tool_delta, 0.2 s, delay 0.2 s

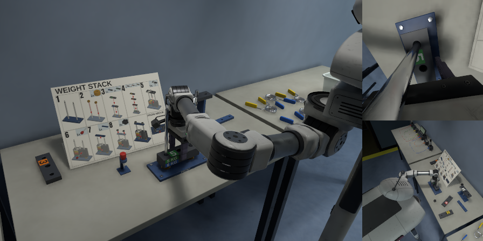R 11 589 811, 1 100 -3, -57 3 82, 63. Base. Camera 652, 2 49 87, 100 -4 0

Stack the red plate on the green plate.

R500500490501500500505 B500500500
